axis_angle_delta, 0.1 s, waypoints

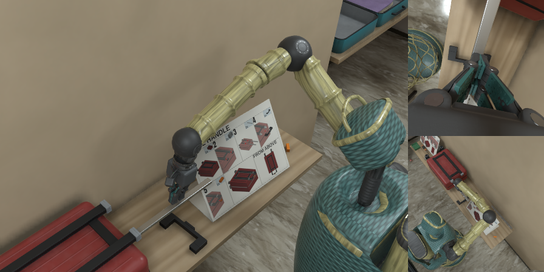R 515 292 236, 8 14 -99, 100 -1 8, 0. Camera -233 929 1412, 51 -52 -68, -70 -71 1

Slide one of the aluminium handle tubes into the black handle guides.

position: 0.1 -15.7 -0.9; rotation: -0.85 0.52 -0.07 7.5
